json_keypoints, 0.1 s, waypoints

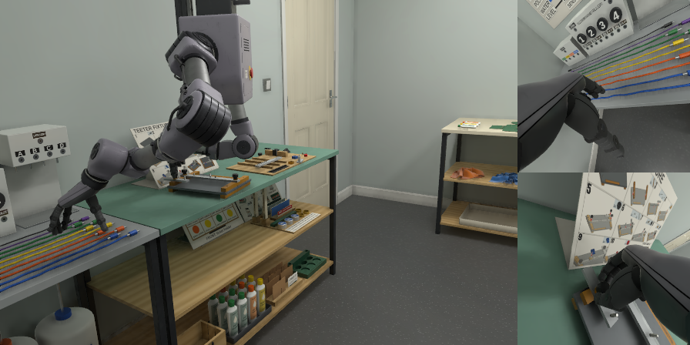R 307 -357 74, -1 0 -100, 26 -96 0, 23, tips 14 28 124, 22 67 125, 5 65 125, -12 43 56, -28 40 51. L 321 390 133, 0 0 -100, -100 0 0, 96, tips 15 12 123, 26 -105 124, 5 -106 125, -16 -106 122, -40 -102 103. Base. Camera -267 1375 541, 11 -96 -26, -99 -10 -4
{"right": {"points": [308.1, -357.2, 193.6, 301.5, -336.0, 73.7, 312.9, -377.8, 73.5], "thumb": [13.9, 27.5, 124.2], "index": [22.2, 66.6, 124.7], "middle": [5.0, 65.3, 125.0], "ring": [-11.8, 42.6, 55.8], "little": [-27.7, 39.9, 51.0]}, "left": {"points": [320.7, 390.1, 253.3, 262.7, 390.1, 133.4, 378.7, 390.1, 133.3], "thumb": [15.0, 12.0, 123.1], "index": [25.9, -105.4, 124.4], "middle": [5.0, -106.2, 125.3], "ring": [-16.1, -106.3, 121.7], "little": [-39.7, -102.0, 103.2]}, "base": [0.0, 0.0, 0.000]}

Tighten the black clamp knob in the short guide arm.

{"right": {"points": [305.8, -358.2, 193.3, 294.2, -338.1, 73.4, 317.7, -376.8, 73.2], "thumb": [13.7, 25.7, 124.2], "index": [22.1, 67.0, 124.7], "middle": [5.0, 65.3, 124.9], "ring": [-11.5, 41.7, 56.2], "little": [-27.5, 40.0, 51.0]}, "left": {"points": [320.4, 389.8, 253.4, 262.4, 389.7, 133.4, 378.4, 389.7, 133.4]}, "base": [-0.1, 0.2, 0.000]}
